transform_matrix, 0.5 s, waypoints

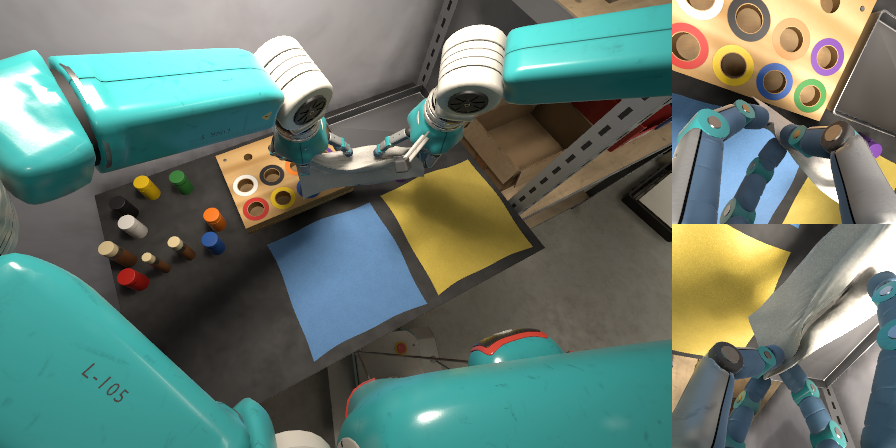R 483 31 192, 26 -7 -96, 97 -1 26, 0, tips 0 -9 121, 75 0 122, 0 5 120, -23 0 123. L 488 234 189, 28 -4 -96, 96 -1 28, 0, tips 0 6 120, 23 0 124, 0 -7 119, -76 0 122. Base. Camera 157 237 642, 40 -8 -91, -12 -99 4
right matrix: 0.025 0.965 0.260 0.483 0.997 -0.006 -0.072 0.031 -0.068 0.261 -0.963 0.192; gripper: 0.000; thumb: 0.000 -0.009 0.121; index: 0.075 0.000 0.122; middle: 0.000 0.005 0.120; ring: -0.023 0.000 0.123
left matrix: 0.026 0.960 0.278 0.488 0.999 -0.014 -0.042 0.234 -0.036 0.279 -0.960 0.189; gripper: 0.000; thumb: 0.000 0.006 0.120; index: 0.023 0.000 0.124; middle: 0.000 -0.007 0.119; ring: -0.076 0.000 0.122
base: 0.000 0.000 0.000

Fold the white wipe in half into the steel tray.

right matrix: -0.013 0.950 0.313 0.548 0.991 0.053 -0.122 0.006 -0.132 0.308 -0.942 0.193; thumb: 0.000 -0.002 0.117; index: 0.075 0.000 0.121; middle: 0.000 -0.004 0.114
left matrix: -0.021 0.936 0.351 0.539 0.997 0.046 -0.063 0.207 -0.075 0.349 -0.934 0.190; thumb: 0.000 -0.002 0.116; middle: 0.000 0.004 0.113; ring: -0.075 0.000 0.121
